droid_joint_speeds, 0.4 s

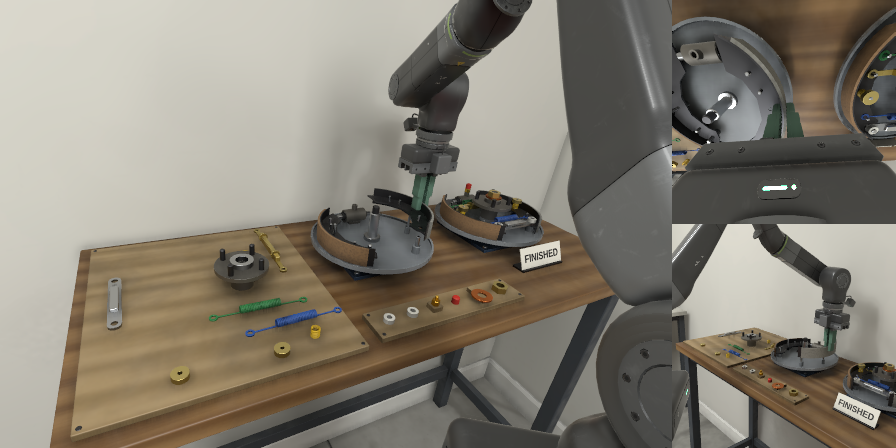R joints -21 49 70 1 61 -14, 624 151 91, -1 1 -100, 57 -82 -1, 7. Torso joints 495. Base. Camera -142 242 386, 90 9 -43, 15 -99 9

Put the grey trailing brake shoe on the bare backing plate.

[0.00, 0.03, 0.02, 0.00, -0.05, 0.00, 1.00, 0.000, 0.000, 0.000, 0.000]
